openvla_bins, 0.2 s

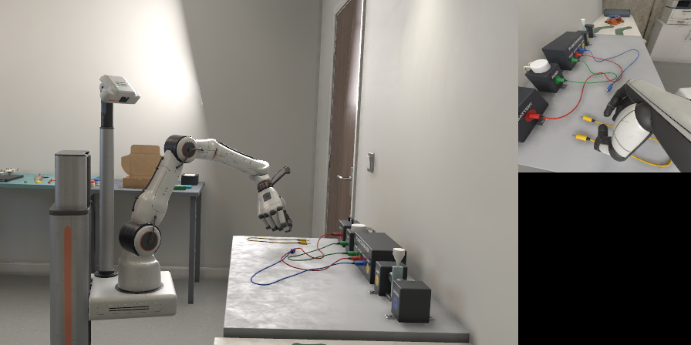R 127 235 2134, 50 85 15, -13 24 -96, 9, tips 24 45 155, 25 89 157, 9 62 106, -14 57 93, -30 55 85. Base. Camera 507, 3 -99 -11

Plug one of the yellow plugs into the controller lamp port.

144 140 127 131 132 128 17 128 128 128 128 128 128 128 128 128 128 128 128 128 128 128 128 128 128
